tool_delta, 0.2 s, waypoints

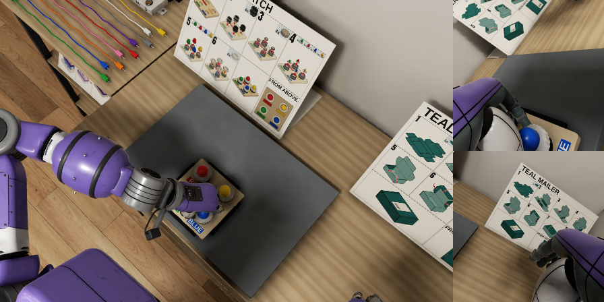R 180 718 17, 0 100 0, 77 0 63, 96, tips 15 -12 123, 21 106 124, 4 106 125, -13 107 122. L -58 921 261, -1 100 1, -98 0 -19, 24, tips 16 -20 124, 15 -73 125, 7 -45 62, -10 -43 56. Base. Camera 987, 0 91 42, 100 0 0

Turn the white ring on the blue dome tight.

R500500500 L500499501500501543485t501485497i501514497m500501501r500500500 B500500500
